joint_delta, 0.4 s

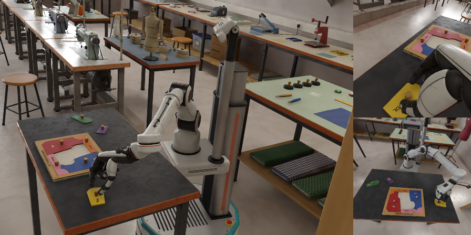R joints -57 42 61 -77 98 108, 614 498 848, 42 17 -89, 44 -90 4, 23, tips 22 36 177, 22 99 178, 9 62 105, -14 57 94, -30 55 84. Torso joints 294. Base. Camera 754 1750 1711, -31 -86 -40, -95 30 8

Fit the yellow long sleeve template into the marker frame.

R500503517506481523482t500514500i500487500m500501500r500500500l500500500 B500500500
